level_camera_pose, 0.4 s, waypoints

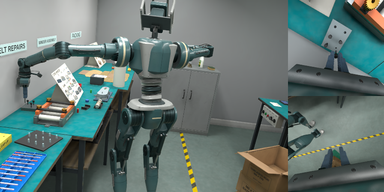R 220 399 1980, 0 100 0, 9 0 100, 22. L -686 549 1482, 0 100 0, 32 0 -95, 12. Base. Camera 644, 4 30 95, 99 -12 0
R555600745500600500509500600022 L328637620500600500532500405012 B500500500

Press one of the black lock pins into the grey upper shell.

L339606636500600500534500406008
